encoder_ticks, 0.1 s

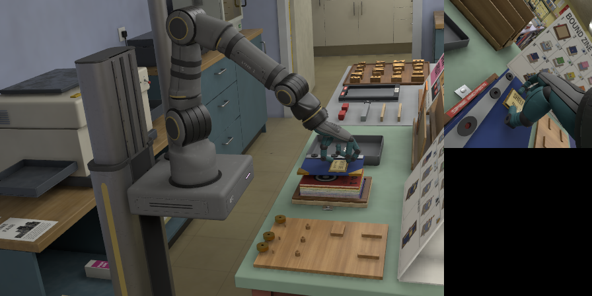R joints 33 1 22 126 20 18 -28, 467 -46 81, 0 0 -100, 100 0 0, 18, tips 14 17 92, 14 59 92, 5 38 53. Torso joints 503. Base. Camera 635 -1274 588, -34 88 -34, 94 32 -10
2425,2054,2300,3479,2279,2258,1724,18,14,17,92,14,59,92,5,38,53,503,0,0,2048

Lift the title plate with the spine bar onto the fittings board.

2433,2063,2293,3463,2289,2270,1701,3,14,24,89,15,51,89,5,38,53,503,0,0,2048
